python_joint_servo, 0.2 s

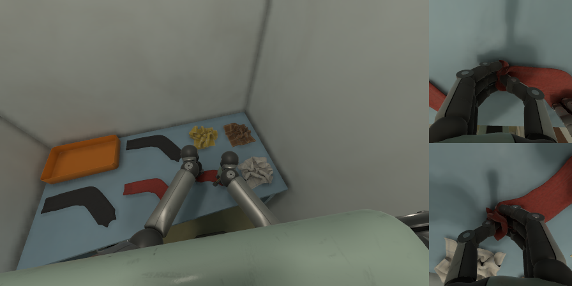R joints 0 0 -24 91 35 -90 -53, 439 -122 818, 2 0 -100, 74 67 2, 1, tips 0 -6 142, 23 6 144, 0 12 146, -23 6 144. L joints 12 -7 -28 75 26 -89 97, 489 43 818, -1 1 -100, 8 -100 -1, 1, tips 0 8 142, 23 -7 144, 0 -11 146, -23 -7 145. Torso joints 908. Base. Head -9 54. Camera 125 -12 1624, 57 -9 -81, -15 -99 0
right.servo_j([0.001, 0.004, -0.426, 1.593, 0.616, -1.568, -0.928])
right.gripper.move(0.001)
right.move_thumb(0.000, -0.006, 0.142)
right.move_index(0.023, 0.006, 0.144)
right.move_middle(0.000, 0.012, 0.146)
right.move_ring(-0.023, 0.006, 0.144)
left.servo_j([0.203, -0.116, -0.494, 1.311, 0.458, -1.551, 1.701])
left.gripper.move(0.001)
left.move_thumb(0.000, 0.008, 0.142)
left.move_index(0.023, -0.007, 0.144)
left.move_middle(0.000, -0.011, 0.146)
left.move_ring(-0.023, -0.007, 0.145)
torso.move(0.908)
base.move(0.000, 0.000, 0.000)
head.move(-0.152, 0.948)

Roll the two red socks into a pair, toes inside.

right.servo_j([0.001, 0.003, -0.425, 1.589, 0.615, -1.565, -0.928])
right.gripper.move(0.000)
right.move_thumb(0.000, -0.008, 0.143)
right.move_index(0.023, 0.010, 0.146)
right.move_middle(0.000, 0.009, 0.146)
right.move_ring(-0.023, 0.010, 0.146)
left.gripper.move(0.000)
left.move_thumb(0.000, 0.008, 0.143)
left.move_index(0.023, -0.008, 0.145)
left.move_middle(0.000, -0.008, 0.145)
left.move_ring(-0.023, -0.007, 0.146)
